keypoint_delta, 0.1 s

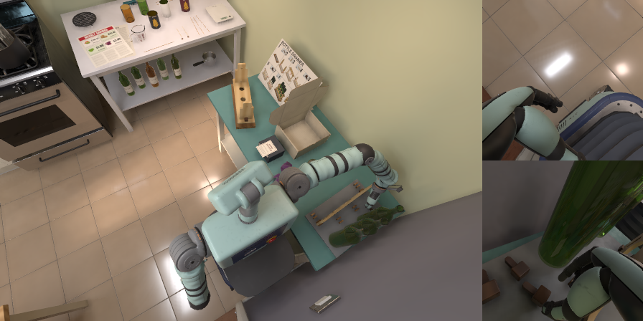R 737 1176 320, 30 95 -5, -66 17 -73, 21, tips 12 16 105, 13 63 106, 6 36 62. L -177 1568 42, 60 62 51, 55 -78 30, 81, tips 13 10 103, 18 -89 104, 3 -90 105. Base. Camera 2036, 4 90 43, 100 -4 0

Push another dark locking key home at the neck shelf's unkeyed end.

R501504500497501496503499503t500500500i500500500m500500500 L500500500t500500500i500500500m500500500 B500500500
